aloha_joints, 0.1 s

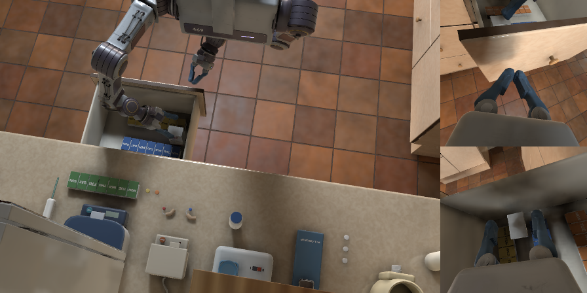R joints 102 15 -13 101 -59 -13 79, 323 -151 148, 0 76 -64, 100 0 1, 58. L joints -19 -4 83 101 -80 22 -27, 134 -110 155, 73 -36 -58, -47 -88 -4, 0. Torso joints 666. Base. Camera 857 136 1602, -32 -7 -95, -17 98 -1
[-0.330, -0.072, 1.454, 1.768, -1.393, 0.380, -0.478, 0.00, 1.775, 0.255, -0.233, 1.770, -1.026, -0.221, 1.372, 0.80, 0.666, 0.000, 0.000, 0.000]

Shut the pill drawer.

[-0.330, -0.072, 1.455, 1.767, -1.393, 0.380, -0.479, 0.00, 2.011, 0.244, -0.343, 1.939, -1.066, -0.310, 1.387, 0.99, 0.666, 0.000, 0.000, 0.000]
